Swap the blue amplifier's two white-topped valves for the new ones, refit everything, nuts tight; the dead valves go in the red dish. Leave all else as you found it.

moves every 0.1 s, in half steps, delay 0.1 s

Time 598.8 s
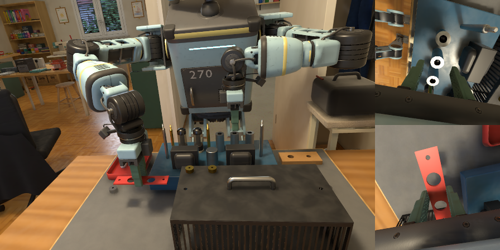C524 R463601383500600500510500600033e418525440 L535590428500600500488500401050e611533417

R537408552
R541414560
R547424568
R553440576
R558460586e502468509
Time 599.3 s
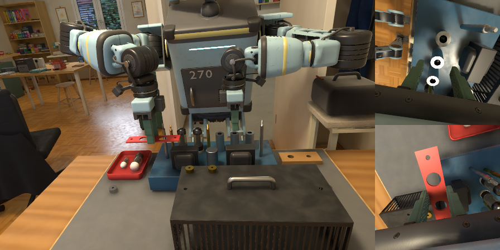C524 R474578398499600499510501600033e415511445 L535590428500600500488500401050e611534417

R561480591e510472503
R565492592e518478495
R565502592502500499500e524480490
R558516586e529486486
R551536575
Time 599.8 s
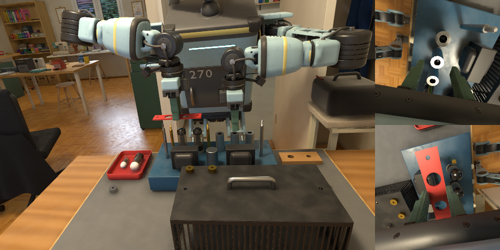C524 R491574423499600500510501600033e418504446 L535590428500600500488500401050e611533417

R533544549
R516544523
R505530506
hold
hold
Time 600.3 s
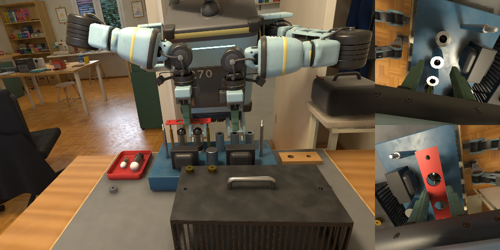C524 R497584431499600500510500599033e424507441 L535590428500600500488500401050e611533417

hold
R500502500
R500506500
R500510500
R500512500
R500512500
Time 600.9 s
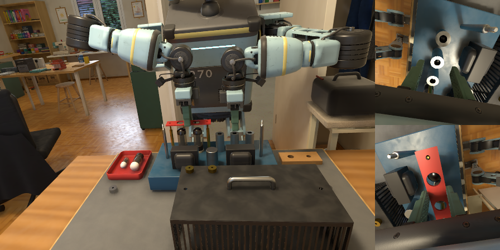C524 R497585431500600500510500600033e424507441 L535590428500600500488500401050e611533417

R500512500
R498512499
R498512499
R500510500
R500510500
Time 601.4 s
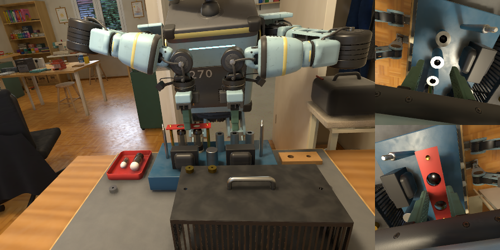C524 R497588431500600500510500600033e424509440 L535590428500600500488500401050e611533417

R500510500
R500508500
R500506500
R500504500
hold
hold
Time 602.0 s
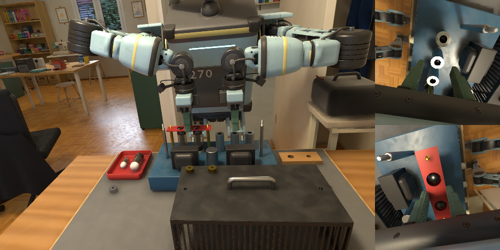C524 R497590431499600500510500599033e424511439 L535590428500600500488500401050e611533417

R500500500
hold
hold
hold
R500500500500500500517
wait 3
R501496498
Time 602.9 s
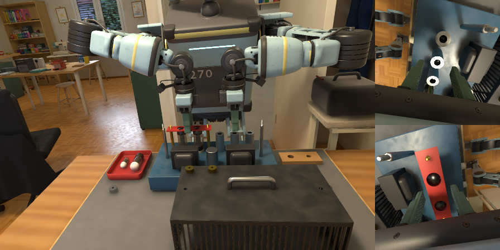C524 R497590431500600500510500600050e424511439 L535590428500600500488500401050e611533417

R501482498
R503466490
R510456467500496500500
R517458441500492500500
R524476417500492500500e532498484
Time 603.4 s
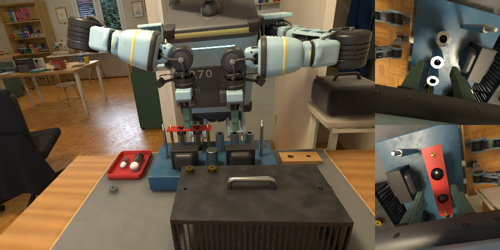C524 R497584428500600500509500600050e424508440 L535590428500600500488500401050e611533417

R530498405500492500500e542508477
R531512401498490499500e547518474
R529516402498488499500e555524470
R529518402500488500500e555530475
R531516401498488499500e566530474
